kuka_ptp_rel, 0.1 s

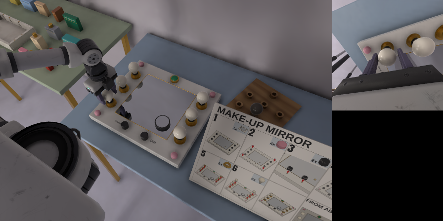R joints -96 105 105 123 86 69 -111, 561 245 84, 1 1 -100, 100 -7 1, 54. Torso joints 667. Base. Camera 239 -264 787, 44 33 -83, 52 -85 -6

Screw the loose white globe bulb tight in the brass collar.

PTP_REL {A1 0.03, A2 -0.01, A3 0.00, A4 0.00, A5 0.01, A6 0.02, A7 0.54}
GRIP(40.5)
